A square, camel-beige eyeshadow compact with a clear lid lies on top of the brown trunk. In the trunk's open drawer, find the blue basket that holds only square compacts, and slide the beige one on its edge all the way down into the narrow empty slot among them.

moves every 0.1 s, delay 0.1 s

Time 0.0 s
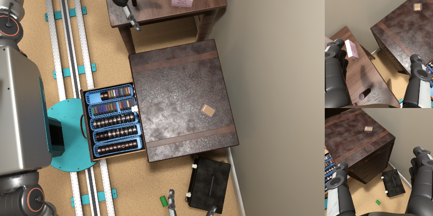C581 R524750209538555574591494458126t500425645i523574647m500574647r477574647e435766154 L486739382572567481454525415126t500576645i523426647m500426647r477426647e378723438

hold
Ri500503499r500503499
Ri500511495r500511495
Ri500517491r500517491
Ri500521487r500521487
Ri500517489r500517489
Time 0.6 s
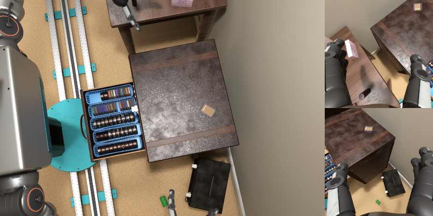C581 R524750209538555574591494458126t500425645i523589639m500574647r477589639e435766154 L486739382572567481454525415126t500576645i523426647m500426647r477426647e378723438

Ri500512492r500512492
Ri500508494r500508494
hold
Rt500501500 Lt500499500i500501500m500501500r500501500
R501501506t500506500m500494500 Lt500494500i500506500m500506500r500506500
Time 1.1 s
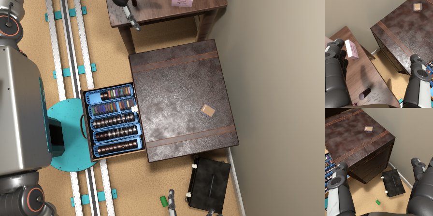C581 R524750209538555574591494458126t500424645i523602630m500574647r477602630e435766154 L486739382572567481454525415126t500576645i523426647m500426647r477426647e378723438

R504502515498501501500t500512500m500489500 Lt500488500i500512500m500512500r500512500
R507504525497501502500t500511500m500489500 Lt500488500i500512500m500512500r500512500
R509505535496501503500t500510499m500490499 Lt500490500i500511500m500511500r500511500
R510507542495502504500t500508499m500489499e523499516 Lt500493500i500511500m500511500r500511500
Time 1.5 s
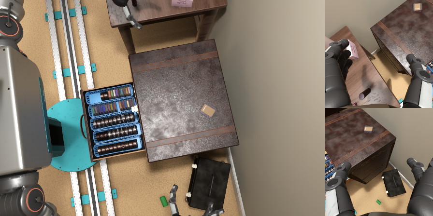C581 R526752217537558572590495457109t500435645i523602629m500562647r477602629e441765157 L486739382572567481454525415108t500564645i523438647m500438647r477438647e378723438

R511508545495503504500t500506500m500489500e526500521 Lt500495500i500511500m500511500r500511500
R511509546495502503500t500506500m500488500e527500524 Lt500494500i500511500m500511500r500511500
R512510546494502503500t500506500m500487500e528499527 Lt500493500i500511500m500511500r500511500
R512511546494503504500t500508500m500489500e527499529 Lt500492499i500511500m500511500r500511500
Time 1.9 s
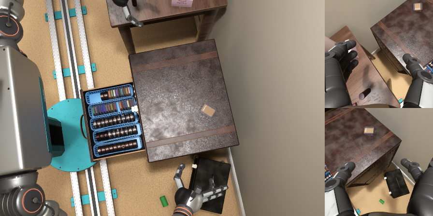C581 R532756238536566566589497455089t500442645i523602629m500549647r477602629e453765168 L486739382572567481454525415089t500558646i523451647m500451647r477451647e378723438

R512511546495502504500t500508500m500495500e526498531 Lt500491499i500505500m500505500r500505500
R511512546495502503500t500509500m500497500e525498533 Lt500490500i500505500m500505500r500505500
R511513546494502503500t500509500e523498535 Lt500490500i500504500m500504500r500504500
R512515545494502504500t500502500e521497537 Lt500490500
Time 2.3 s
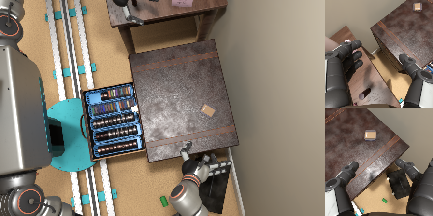C581 R537762258534574559588498452073t500451645i523602629m500541647r477602629e465764183 L486739382572567481454525415072t500549645i523459647m500459647r477459647e378723438

R512516545495503504500t500506500i500499501m500485498r500499501e519496537 Lt500493499i500505499m500505499r500505499
R511518544495503503500t500499500i500500499m500499500r500500499e516496537 Lt500500499i500501500m500501500r500501500
R511521542494502503500t500503499e514496538 Lt500499500
R511524540494502504500t500501500i500501499m500503501r500501499 Lt500498500
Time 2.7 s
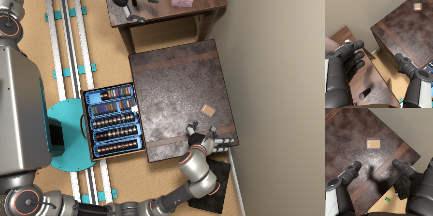C581 R543769278531580551586499449063t500454645i523601631m500535646r477601631e473762200 L486739382572567481454525415062t500542645i523463646m500463646r477463646e378722438

R511528538495503504500t500504500i500504496m500503501r500504496
R510530532495503503500t500503500i500504496m500502500r500504496
R508530525496502502500
R505527516498501501500i500504497r500504497
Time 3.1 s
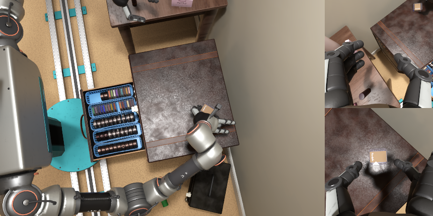C581 R547782294527586543584500446064t500457645i523600631m500539647r477600631e476760214 L486739382572567481454525415061t500540645i523462647m500462647r477462647e378723438

R503521508
R502514503i500503497r500503497e496506505
Ri500501499r500501499
R500501500
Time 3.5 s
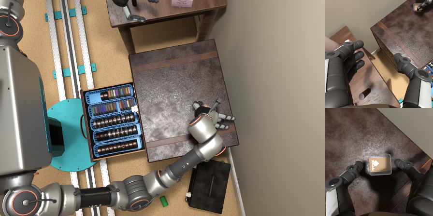C581 R549790297527587542584500446064t500458645i523603629m500540647r477603629e475761217 L486739382572567481454525415060t500540645i523462647m500462647r477462647e378722438

hold
hold
R500502497
R498503493
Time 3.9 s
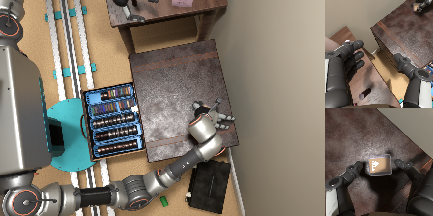C581 R549790297527587542584500446064t500458645i523603629m500540647r477603629e475762216 L486739382572567481454525415060t500540645i523462647m500462647r477462647e378722438

R498506494
R499510497
R500509499499500500500
hold
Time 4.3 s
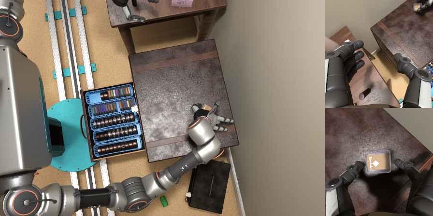C581 R548794295527587542584500446064t500458645i523603629m500540647r477603629e474763215 L486739382572567481454525415060t500540645i523462647m500462647r477462647e378722438

R500501500
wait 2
R500501500
R500503500
R499504500501499500500
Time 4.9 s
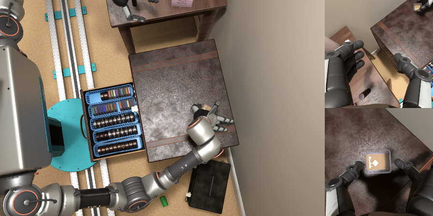C581 R548794295527587541584500446064t500458645i523603629m500540647r477603629e474763215 L486739382572567481454525415060t500540645i523462647m500462647r477462647e378722438

R499504500
R500504500
R500504500
R500504500
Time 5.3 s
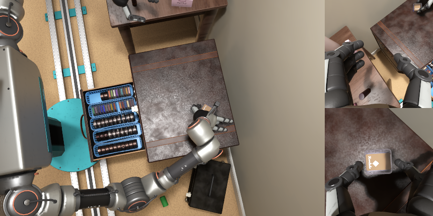C581 R548796295527586542585500447065t500458645i523603629m500540646r477603629e473764215 L486739382572567481454525415060t500540645i523462647m500462647r477462647e378722438

R500505500
R500506500
R500500500
hold
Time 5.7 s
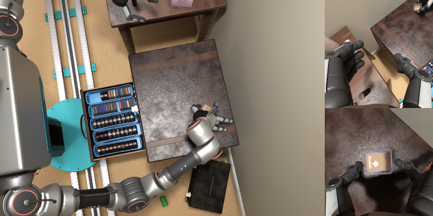C581 R548796295527586543585500447065t500458645i523603629m500540646r477603629e473764214 L486739382572567481454525415060t500540645i523462647m500462647r477462647e378722438

hold
hold
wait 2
Rt500504500m500495500
Rt500510500m500490500
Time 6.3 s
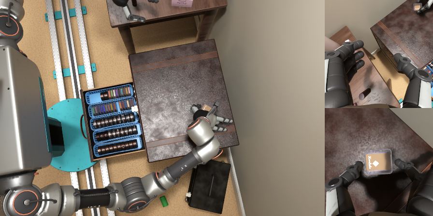C581 R548796295527587542585500447064t500458645i523603629m500540646r477603629e473764214 L486739382572567481454525415060t500540645i523462647m500462647r477462647e378722438

Rt500512500m500488500
Rt500512500m500489500
Rt500502499i500499501m500496499r500499501
Rt500505499i500495504m500489498r500495504
Rt500509498i500494505m500482496r500494505
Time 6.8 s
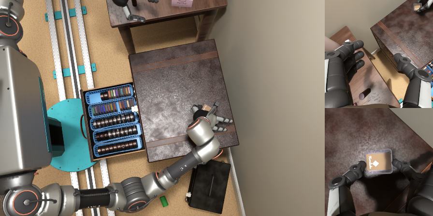C581 R548796295527587542585500447052t500464645i523603629m500534647r477603629e473764214 L486739382572567481454525415060t500540645i523462647m500462647r477462647e378722438

R500501500i500494505m500483496r500494505
Rt500512498i500494505m500482496r500494505
Ri500494505r500494505
Ri500493505r500493505
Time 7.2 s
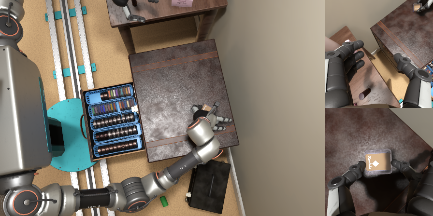C581 R548796295527586543584500447050t500464645i523596635m500532646r477596635e473764214 L486739382572567481454525415060t500540645i523462647m500462647r477462647e378722438

Ri500493505r500493505
hold
R499497500i500494503r500493504 L500501498499500501500t500496500i500505500m500505500r500505500
R497488501i500496502r500495503 L498502492497500503500t500490500i500510500m500510500r500510500
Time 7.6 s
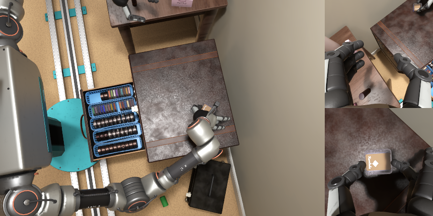C581 R548796295527587542584500447050t500464645i523589640m500532646r477591638e473764214 L486739382572567481454524415060t500540645i523462647m500462647r477462647e378723438

R492479502503498498500i500497502r500496503 L496504485495500506500t500488500i500512500m500512500r500512500
R482473505507495494500i500495502r500495502 L495506478493500510500t500488500i500512500m500512500r500512500
R472472507510493492500i500496502r500497502 L494506472491500512500t500488500i500511500m500511500r500511500
R464475508511491491500i500498501r500499500e481520482 L494508469489500513500t500494499i500504499m500504499r500504499
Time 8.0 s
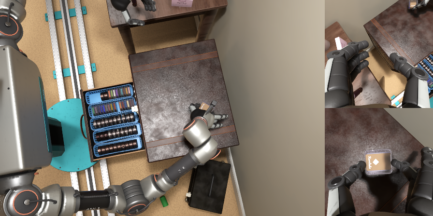C581 R542786297530582549587498451050t500464645i523583643m500532646r477584643e471766208 L484741374564573474452511413036t500528645i523475647m500475647r477475647e386728436

R459479510512490490500i500497501r500498501 L493510468489501513500t500499500i500502500m500502500r500502500
R456483512513490490500r500499500 L493510468489501513500t500497500i500502500m500502500r500502500
R454486512513490490500r500498501 L493511467488500514500t500489497i500506499m500506499r500506499
R453489512512490491500i500498501r500498501e471523487 L494511467488500514500t500499500i500501500m500501500r500501500
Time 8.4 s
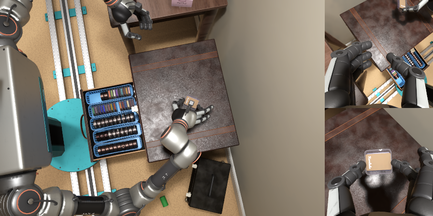C581 R523777302533566567592492463050t500464645i523579645m500532646r477582643e460776200 L480746360548579461452486413027t500524645i523479647m500479647r477479647e397735432

R453491513512491491500 L495512468489501514500t500497499i500502499m500502499r500502499
R453493513513491490500 L495513469489501514500t500502501i500499500m500499500r500499500
R453494512513490490500 L495514469489500514500t500501501
R453495513513490490500e467517489 L496515469489500514500
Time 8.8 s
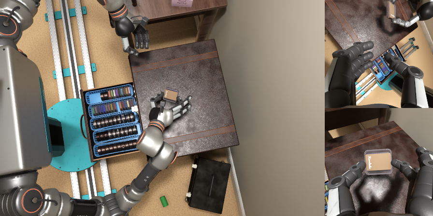C581 R502773308532548582595483473050t500464645i523578645m500532646r477581644e446785195 L477751345530579447458461418022t500520644i523481646m500481646r477481646e406743426

R454497512512490490500e468516491 L498515470489501513500
R459498511511491491500 L499515474490501511500
R467499509509493493500 L500515479492500509500
R475500507507495495500 L500512484495500505500
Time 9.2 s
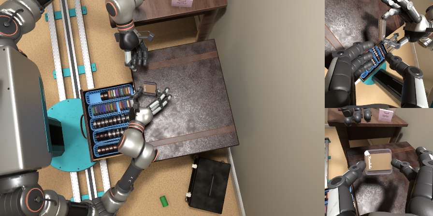C581 R483771313525529592595472482050t500464645i523577645m500532646r477581644e435790192 L476758332515574435466442426023t500521645i523481646m500481646r477481646e412751420

R484500505505497497500 L500510489
R493500502 L501505494
R498501500501499500500
hold
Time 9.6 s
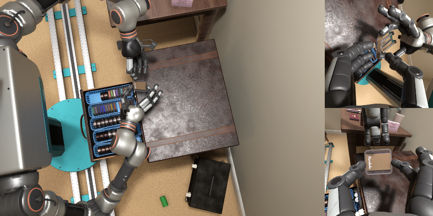C581 R477770315523522595594470484050t500464645i523577645m500532646r477581644e432791190 L476761328513573433468439428023t500521645i523481646m500481646r477481646e413753418

hold
L500506495499500501500
L501512490498500501500t500498500i500502500m500502500r500502500
L502512490i500501500m500501500r500501500
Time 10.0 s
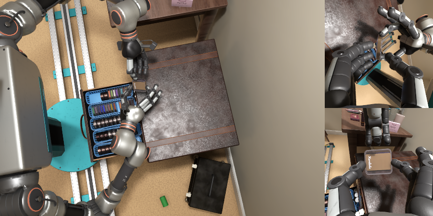C581 R477770315523522595594470485050t500464645i523577645m500532646r477581644e432791190 L476763326512572432469438428023t500521645i523481646m500481646r477481646e413755417

L501509492t500494499i500502500m500502500r500502500
L501504495t500499500i500499500m500499500r500499500
L500501499t500496499i500502500m500502500r500502500
Lt500501501i500501501m500501501r500501501
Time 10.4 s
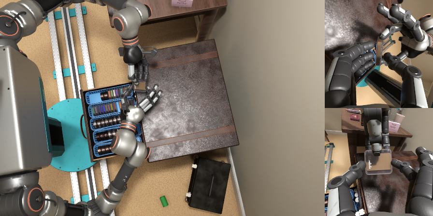C581 R477770315523522595594470485050t500464645i523577645m500532646r477581644e432791190 L477766323512572431469437429018t500518644i523482646m500482646r477482646e413756416

Lt500498500i500501500m500501500r500501500
Lt500499500i500501500m500501500r500501500
Lt500496500i500505500m500505500r500505500
Lt500496500
Lt500496500i500505500m500505500r500505500
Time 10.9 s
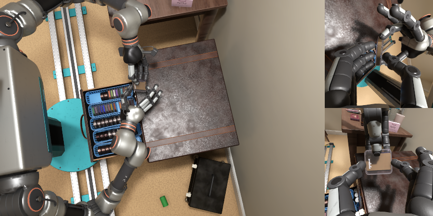C581 R477770315523522595594470485050t500464645i523577645m500532646r477581644e432791190 L476766324512572431469437429012t500515645i523486647m500486647r477486647e413756416

Lt500501500i500505500m500505500r500505500
Lt500498499i500501499m500501499r500501499
Lt500494498i500502499m500502499r500502499
Lt500488495i500503498m500503498r500503498
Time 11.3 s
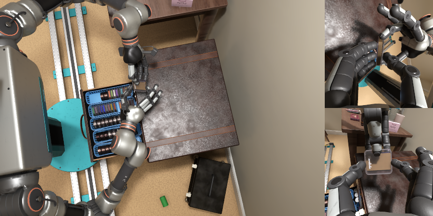C581 R477770315523522595594470485050t500464645i523577645m500532646r477581644e432791190 L476766324512572431469437429011t500515645i523488647m500488647r477487647e413756416

Li500504498m500504498r500504498
Li500505498m500505498r500505498
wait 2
Rt500506499m500491498
Rt500501500m500499500
Rt500499500m500501500
Rt500498500m500501500
Rt500498500m500502500
Rt500497500m500502500
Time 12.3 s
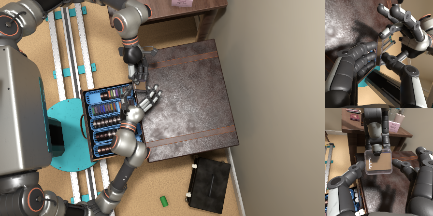C581 R477770315523522595594470485054t500462645i523577645m500534647r477581644e432791190 L476766324512572431469437429009t500513644i523487646m500487646r477487646e413756416

Rt500494500i500510495m500506500r500509495
Rt500496500i500514492m500505500r500513492
Rt500498500i500514492r500513491
Ri500513491r500512492
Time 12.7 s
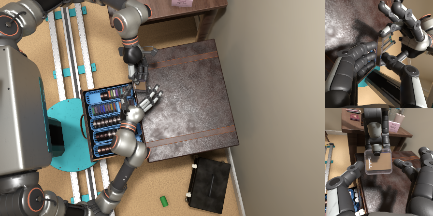C581 R477770315523522595594470485063t500458645i523587640m500539647r477590639e432791190 L476766324512572431469437429009t500513644i523487646m500487646r477487646e413756416

R499497495i500512492r500510492
R498491484i500510492r500508494
R497487473 L497500499501501499500
R498486466e496488470 L491500499502503498500
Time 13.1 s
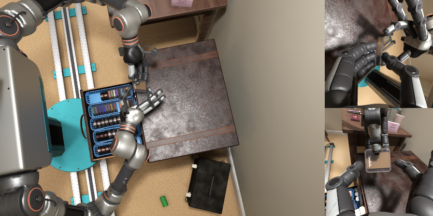C581 R476768310523522595594470484064t500458645i523600631m500540647r477601630e432789184 L476766324512572431468437429009t500513644i523487646m500487646r477487646e413756416

R501486463e496485466 L483501500503506497500
R503487462e496481463 L475504500504508496500
R503488464e494480465 L468508500506510494500
R504490468e493482470 L462514501508513493500
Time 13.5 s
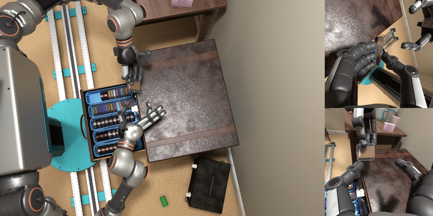C581 R477762293523522595594470485064t500458645i523602629m500540647r477602629e429781168 L467767324510575435458444429009t500513644i523487646m500487646r477487646e408755419

R504493474 L461520502508514493500
R504495482 L464526503508514493500
R503497489 L469531504508515493500
L473536504508515492500
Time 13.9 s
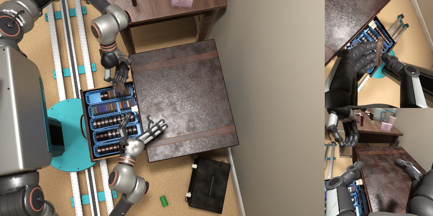C581 R478759283523522595594470485064t500458645i523602629m500540647r477602630e427776160 L451778325507582443437459434009t500513644i523487646m500487646r477487646e399755423

L477539503509514492500
L480540503509514493500
L484541503508514493500
L487543503508514492500
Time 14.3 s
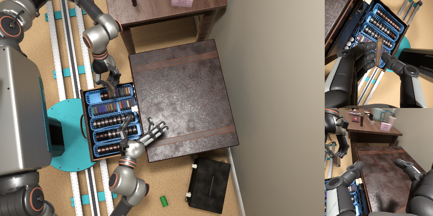C581 R478759282523522595594470485064t500458645i523602629m500540647r477602630e427776160 L441796327505588452420475446009t500513644i523487646m500487646r477487646e393757424

L489544502509514492500
L491544501509514492500
L494544501509514492500
L495544501508514492500
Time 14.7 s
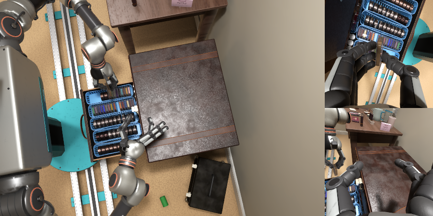C581 R478759282523522595594470485064t500458645i523602629m500540647r477602630e427776160 L436816328507592463407492463009t500513644i523487646m500487646r477487646e390762421

L496542501507512493500
L497539500506509495500
L499532500504505497500
L500524500
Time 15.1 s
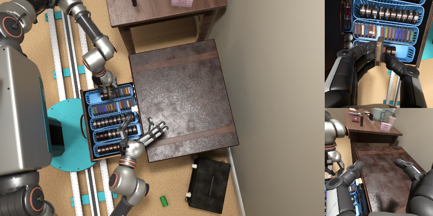C581 R478759282523522595594470485064t500458645i523602629m500540647r477602630e427776160 L435834328510595470402504479009t500513644i523487646m500487646r477487646e390767417

L499515500500500499500
hold
L500500501
hold
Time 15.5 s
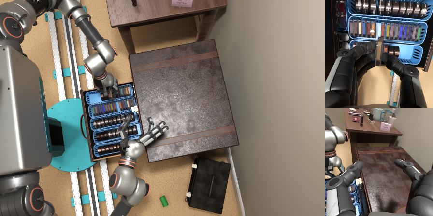C581 R478759282523522595594470485064t500458645i523602629m500540647r477602630e427776160 L435840328511595471402505480009t500513644i523487646m500487646r477487646e389768417

hold
L503501493504500501500
L506503485508499501500
L508505479511498502500
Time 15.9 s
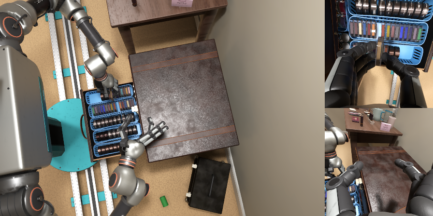C581 R478759282523522595594470485064t500458645i523602629m500540647r477602630e427776160 L436840325510597476402506479009t500513644i523487646m500487646r477487646e393771412

L509507476514498502500
L509510475515498502500
L508512477514498502500
L505512484510499501500
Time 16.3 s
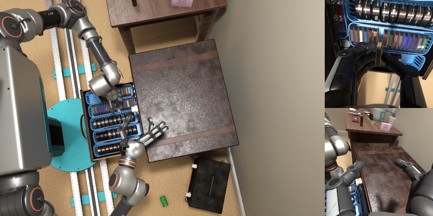C581 R478759282523522595594470485064t500458645i523602629m500540647r477602630e427776160 L440845315508600497403507478009t500513644i523487646m500487646r477487646e405781395

L502510492505499500500
L501506497
hold
hold
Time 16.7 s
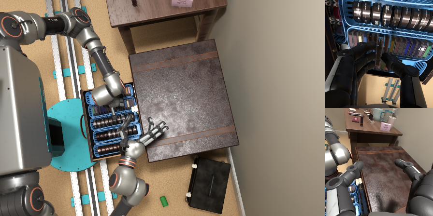C581 R478759282523522595594470485064t500458645i523602629m500540647r477602630e427776160 L441848313508600502403508477009t500513644i523487646m500487646r477487646e407783390

hold
L499501501
L499503501
L499505501
L500506500
L500506500
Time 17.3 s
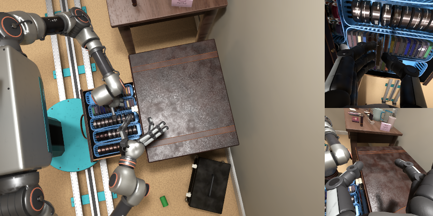C581 R478759282523522595594470485064t500458645i523602629m500540647r477602630e427776160 L440849313508600502403508477009t500513644i523487646m500487646r477487646e407784391

L500505500
L500505500
L499505500e497503498
L499505500e496503498
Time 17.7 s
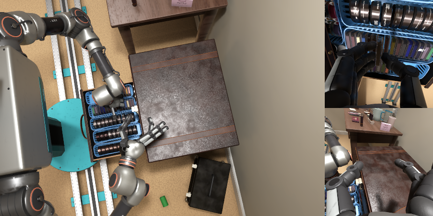C581 R478759282523522595594470485064t500458645i523602629m500540647r477602630e427776160 L440852313508600502403508477009t500513644i523487646m500487646r477487646e406784390

L500505500
L501505500
L500505500
L500505500
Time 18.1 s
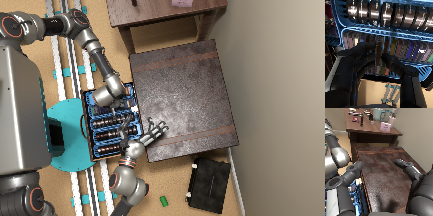C581 R478759282523522595594470485064t500458645i523602629m500540647r477602630e427776160 L440854313508600502403508477009t500513644i523487646m500487646r477487646e405785390

L500505500
L500505500
L500506500
L499505500
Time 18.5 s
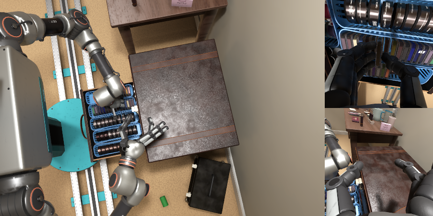C581 R478759282523522595594470485064t500458645i523602629m500540647r477602630e427776160 L440857313508600502403508477009t500513644i523487646m500487646r477487646e405785389

L499504500
hold
hold
hold
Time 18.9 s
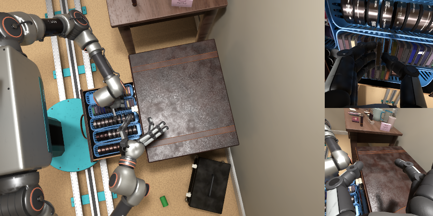C581 R478759282523522595594470485064t500458645i523602629m500540647r477602630e427776160 L440858313508600502403508477009t500513644i523487646m500487646r477487646e405785389

Lt500496498i500503499m500503499r500503499
Lt500500501i500501500m500501500r500501500
Lt500501500i500499500m500499500r500499500
Lt500501500i500498500m500498500r500498500
L500501500t500502500i500497500m500497500r500497500
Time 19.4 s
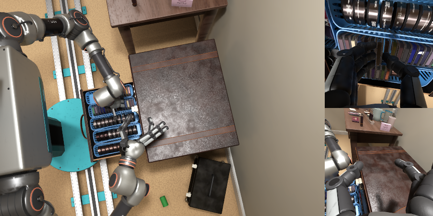C581 R478759282523522595594470485064t500458645i523602629m500540647r477602630e427776160 L440858313508600502403508477012t500515645i523486647m500486647r477486647e405785389

Li500497500m500497500r500497500
Lt500503500
hold
Lt500503500
